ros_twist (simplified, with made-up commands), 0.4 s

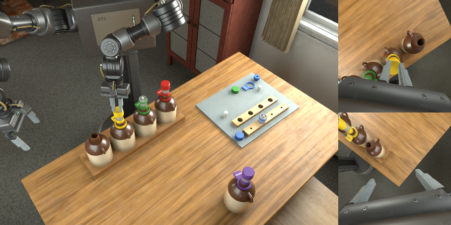R 601 -394 389, 6 25 -97, 97 -26 0, 110. L 479 -78 294, 19 -8 -98, -40 -92 0, 21. Base. Camera 1334 -84 1234, -63 17 -76, 26 96 0

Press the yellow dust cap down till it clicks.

right_twist: {linear: {x: 0.000, y: 0.000, z: 0.000}, angular: {x: 0.00, y: 0.00, z: 0.00}}
right_gripper: {position: 0.110}
left_twist: {linear: {x: -0.001, y: 0.000, z: -0.045}, angular: {x: 0.00, y: 0.00, z: 0.00}}
left_gripper: {position: 0.021}
cmd_vel: {linear: {x: 0.000, y: 0.000}, angular: {z: 0.000}}
